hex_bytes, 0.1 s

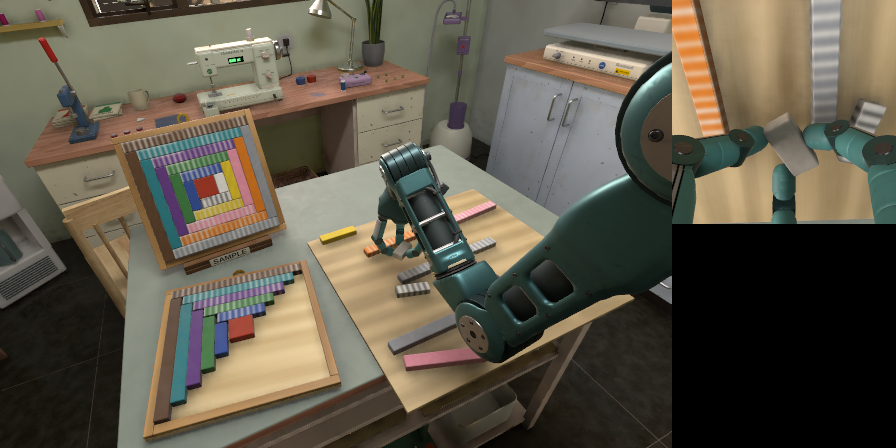R 102 516 589, 0 100 0, -16 0 -99, 29, tips 0 -22 151, 22 13 152, -18 11 151. Base. Camera 583, -4 60 80, 100 7 0

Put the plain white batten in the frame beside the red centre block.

71A8998027FC7FF710E69800800800800800800800800800800800800
